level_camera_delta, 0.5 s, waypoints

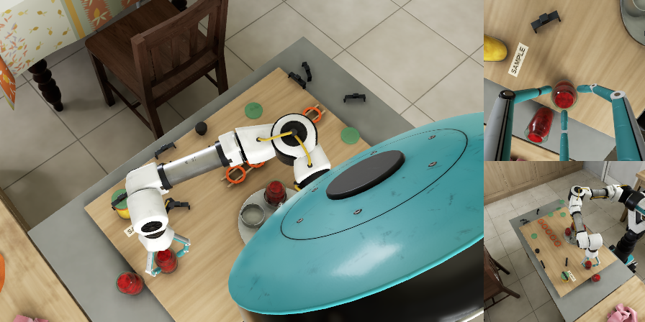R -209 1380 471, 0 100 0, 63 0 -78, 61, tips 0 -36 200, 32 18 200, -32 18 200. Base. Camera 1461, 0 88 48, 100 0 0

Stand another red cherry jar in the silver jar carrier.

R500496500500500500476t500532491i461477486m539477486
